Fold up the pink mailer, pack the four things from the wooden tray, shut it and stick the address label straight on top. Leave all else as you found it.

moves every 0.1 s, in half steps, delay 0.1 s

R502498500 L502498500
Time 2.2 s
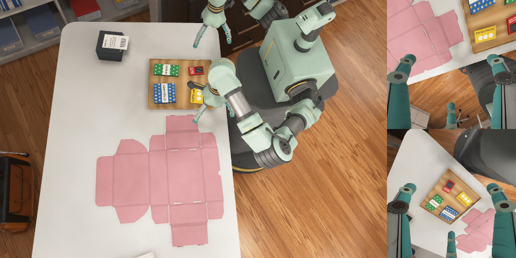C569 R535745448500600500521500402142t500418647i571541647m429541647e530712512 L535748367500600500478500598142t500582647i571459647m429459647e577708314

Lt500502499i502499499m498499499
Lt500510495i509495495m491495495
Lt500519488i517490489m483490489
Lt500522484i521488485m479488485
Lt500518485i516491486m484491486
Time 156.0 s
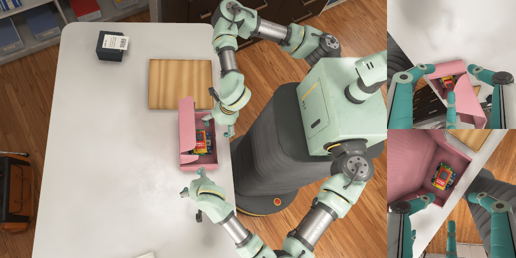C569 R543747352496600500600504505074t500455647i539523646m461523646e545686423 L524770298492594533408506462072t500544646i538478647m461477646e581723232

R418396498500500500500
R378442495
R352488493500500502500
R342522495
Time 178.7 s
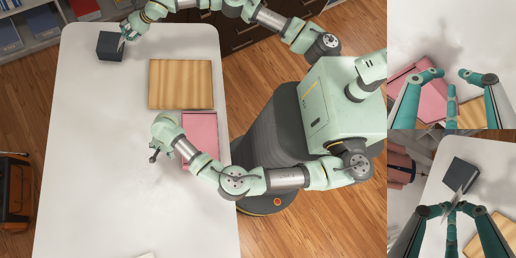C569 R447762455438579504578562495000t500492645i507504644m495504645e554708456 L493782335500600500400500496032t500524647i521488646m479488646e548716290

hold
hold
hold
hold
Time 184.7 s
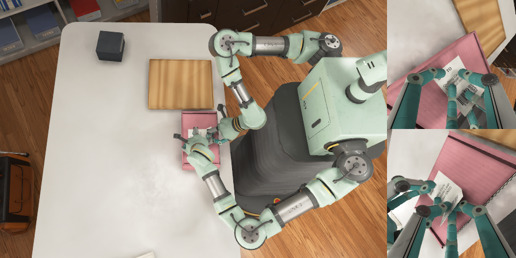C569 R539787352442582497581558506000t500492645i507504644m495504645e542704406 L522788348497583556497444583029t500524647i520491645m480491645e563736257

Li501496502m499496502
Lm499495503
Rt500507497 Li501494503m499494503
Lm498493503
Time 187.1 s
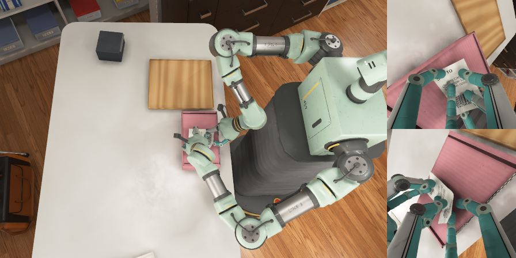C569 R539787352442582497581558506020t500482647i515509646m483509647e542704406 L522788349497582556497443582029t500524647i519489646m480489646e563736257

hold
Li511487504
hold
hold
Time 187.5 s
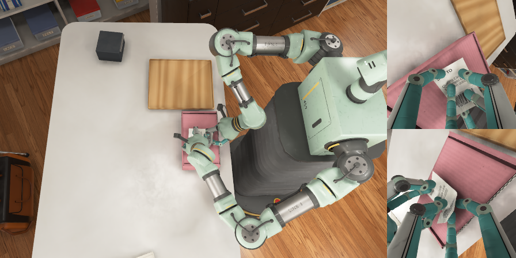C569 R538787352442582497581558506019t500482647i515509646m484509647e542704407 L522788349497582556497443582030t500524647i519489646m480488646e562736257

Li512487504m492488503
R506496502500502496500 Li512486504
R518486503501504492500
R532478504499506484500 Li513486504
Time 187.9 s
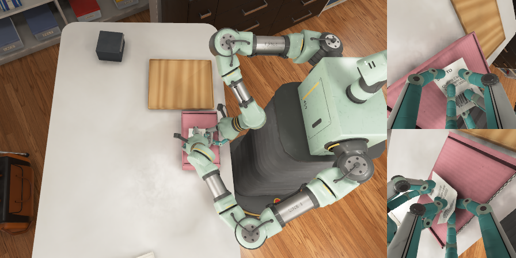C569 R539787353444583497582556505019t500482647i515509646m485509647e542704407 L522788349497582557497443582030t500524647i519488646m480488646e562736257

R540472503500504478500 Lm491488504
R532472502500502474500m502501499 L504518498498500498500
R502468500500500476500 Li513487504
R470484502499500488500m500501500
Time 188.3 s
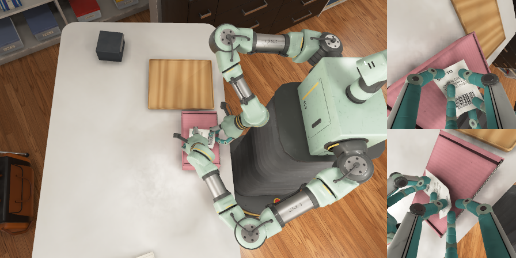C569 R544783353455589499589545504019t500482647i515509646m485509646e542702411 L522788349497583556497444583032t500524647i521488646m480487646e562736257

R450510500499500510500
R454536499498500524500m499500500 Li512487505
R470550498500500524500 L504518498m491490504
R490544499499500512500
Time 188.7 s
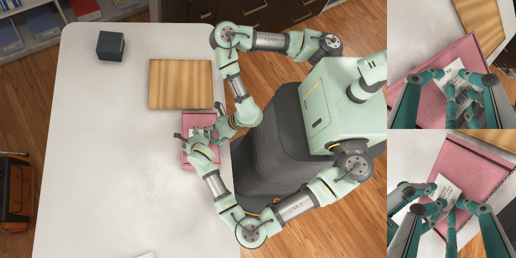C569 R537786352448586498585552503017t500482647i515509646m487506644e541705411 L522788349497583556497444583033t500524647i522487647m479487647e562736257

R504530504500500498500
R514516503499500488500
R520504503501500484500i501502501 Li509487503m492491503
R524502504501500482500i501504502m499504502 Li508487503
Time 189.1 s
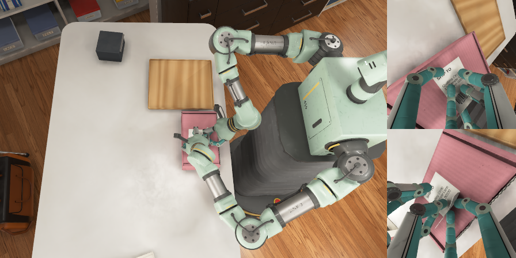C569 R538789353451587498587549503017t500482647i514505645m486505645e541708411 L522787349497583556497444583034t500524647i523488647m478487647e562736257

R526502504501500482500i502505502m498505502
R524502504501500484500i502506503m498506503
Ri502507503 Li507487503m493491502
Ri503507503m497507503
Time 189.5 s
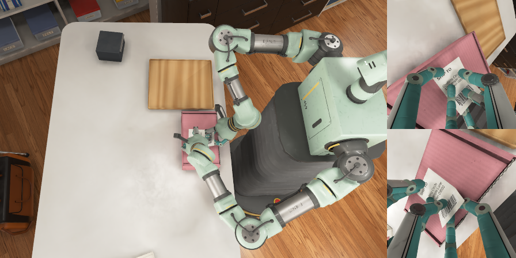C569 R541789353458591499591542503016t500482647i514506646m486506646e541708413 L522787349497583556498444583034t500524647i523488647m478487647e562736257

Ri503508502m497508502 Li507487503
Li507487503m494492502
Ri504509502m497509502 Li506487503m495492502
Rm496509503
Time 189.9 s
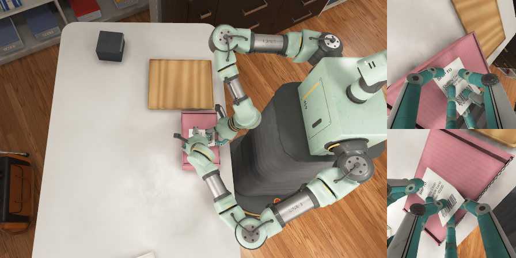C569 R541789353458591499591542503017t500482647i514507646m486507646e541708413 L522788349497583556497444583034t500524647i522488647m477487647e562736257

R506500502500498496500i504509503 Li506486503m496492503
R506496502500498494500
R506492502501500492500i504508503m495509503 Lm497492503
R506490502501500492500i504507502 Li505486503
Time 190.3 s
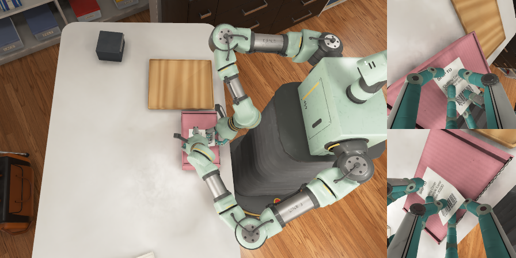C569 R542789353460592499592540504021t500482647i515511647m485511647e541708414 L522788349497583556498444583034t500524647i522488647m478487647e562736257

R506492502501500488500m496505502
R508494503499500486500i503502501m497502501e501498516 Li504486503m497493503
R510496501499500482500i500497500m499500501 Lm498493502
R512496503499500482500i498494499m502496499
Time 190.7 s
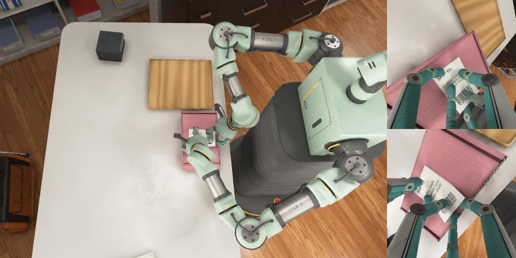C569 R543788353467594499594533504028t500482647i519515648m481515649e541708416 L522788349497583556498444583034t500524647i522488647m478487647e562736257

R512496501501500482500i497495498m503494498 Li503486503
R510498503501500484500m503495498 Lm499493502
R510498503501500484500i499498499
R510498503499500484500i499499500 Li502486503
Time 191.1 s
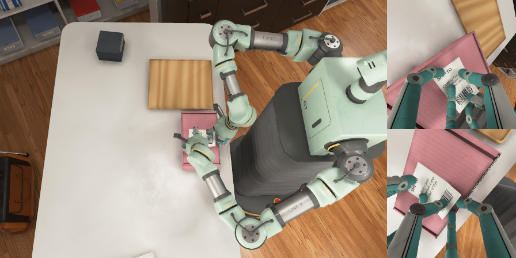C569 R545788353477597500597523504021t500482647i516510647m484510647e542708417 L522788349497583556498444583034t500524647i522488647m478487647e562736257

R510498501499500484500
R508498501499500484500 Lm500494502
R506498500
R504498502500500494500 Li502485502m501494502
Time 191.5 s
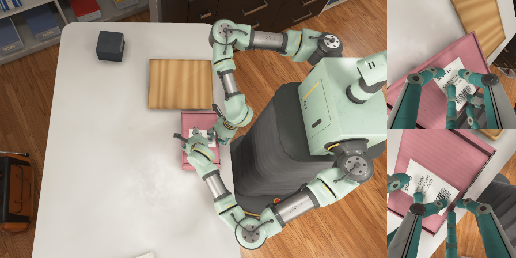C569 R547788353485599499599515504020t500482647i515509647m484509647e542710419 L522788349497583556498444583033t500524647i522488647m478487647e562736257

Li501485502
Lm501494501
hold
Lm501494501
R496496502499500510500 Li500485502
R490492501500500526500 Li500485501
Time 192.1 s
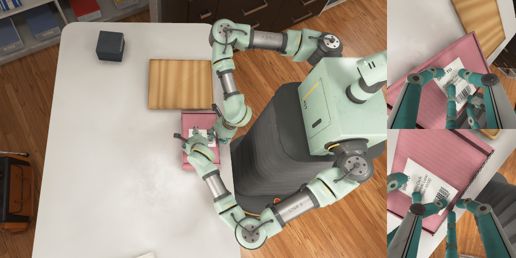C569 R547788353486599499599514504020t500482647i515509647m484509647e542709419 L522788349497583556498444583033t500524647i522488647m478488647e562736257

R486488501499500538500 Lm502494500
R484486499499500546500
R474490500497500544500
R462496499497500542500 Li499486502m502494501
